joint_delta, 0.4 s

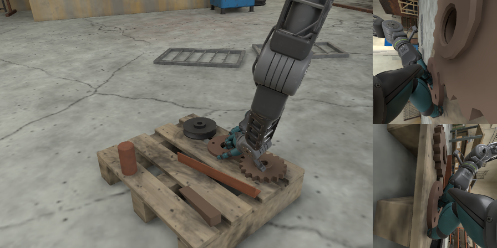R joints -38 -2 3 55 -32 45 -52, 113 -206 131, 72 -30 -63, 39 92 1, 32, tips 11 15 125, 13 81 126, 6 43 74, -10 40 66. L joints 18 1 -123 42 -111 -31 91, 161 -119 132, 64 -44 -63, 56 83 -2, 32, tips 12 -12 124, 14 -74 126, 6 -44 74, -10 -40 66. Torso joints 10. Base. Camera 397 814 780, -9 -87 -48, -99 13 -4

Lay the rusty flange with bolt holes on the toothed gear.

R501501501499499492501483t505518497i504476495m500500498r500500497 L500501501499502504497481t505465492i505532488m500500497r500500497 B500500500
